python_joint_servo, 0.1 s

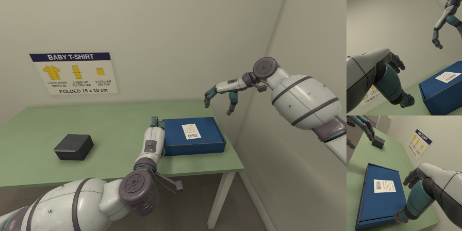R joints 85 46 -36 85 90 -75 -38, 833 -281 993, 9 13 -99, 48 86 16, 87, tips 21 4 153, 30 112 155, 6 112 155. L joints 74 39 -73 132 149 78 -103, 676 8 964, 78 -9 -63, -62 7 -78, 87, tips 21 -4 153, 30 -112 155, 5 -111 154. Torso joints 413. Base. Head -5 35. Camera 232 -8 1382, 82 -7 -57, -9 -100 0
right.servo_j([1.475, 0.808, -0.633, 1.477, 1.564, -1.309, -0.657])
right.gripper.move(0.087)
right.move_thumb(0.021, 0.004, 0.153)
right.move_index(0.030, 0.112, 0.155)
right.move_middle(0.006, 0.112, 0.155)
left.servo_j([1.285, 0.683, -1.270, 2.309, 2.609, 1.363, -1.790])
left.gripper.move(0.087)
left.move_thumb(0.021, -0.004, 0.153)
left.move_index(0.030, -0.112, 0.155)
left.move_middle(0.005, -0.111, 0.154)
torso.move(0.413)
base.move(0.000, 0.000, 0.000)
head.move(-0.088, 0.609)

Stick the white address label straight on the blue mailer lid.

right.servo_j([1.426, 0.853, -0.597, 1.565, 1.559, -1.250, -0.561])
right.move_index(0.030, 0.111, 0.155)
left.servo_j([1.271, 0.771, -1.256, 2.365, 2.607, 1.312, -1.766])
